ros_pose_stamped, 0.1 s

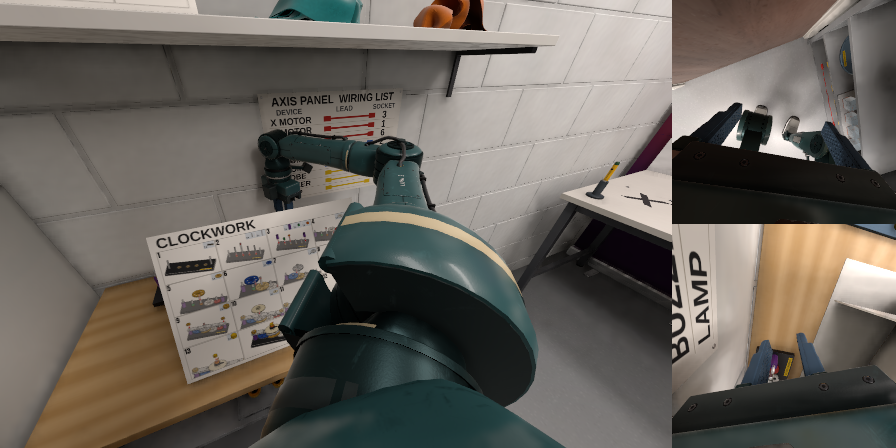R 375 -589 941, 0 0 -100, -91 40 0, 35. L 292 112 665, 10 -6 -99, 13 -99 7, 110. Base. Head -72 34. Camera 56 -84 1312, 25 -79 -57, -95 -31 0
right_pose: {position: {x: 0.3752, y: -0.5888, z: 0.9405}, orientation: {x: -0.546, y: 0.838, z: -0.002, w: 0.001}}
right_gripper: {position: 0.0352}
left_pose: {position: {x: 0.2917, y: 0.1123, z: 0.6645}, orientation: {x: 0.996, y: 0.068, z: 0.050, w: 0.032}}
left_gripper: {position: 0.1100}
base: {forward: 0.0000, left: 0.0000, turn_left: 0.000}
head: {pan: -1.260, tilt: 0.601}

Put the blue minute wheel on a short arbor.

right_pose: {position: {x: 0.3312, y: -0.6252, z: 0.9421}, orientation: {x: -0.588, y: 0.809, z: -0.002, w: -0.001}}
left_pose: {position: {x: 0.2916, y: 0.1123, z: 0.6646}, orientation: {x: 0.996, y: 0.068, z: 0.050, w: 0.031}}
base: {forward: -0.0001, left: 0.0001, turn_left: 0.000}
head: {pan: -1.258, tilt: 0.601}
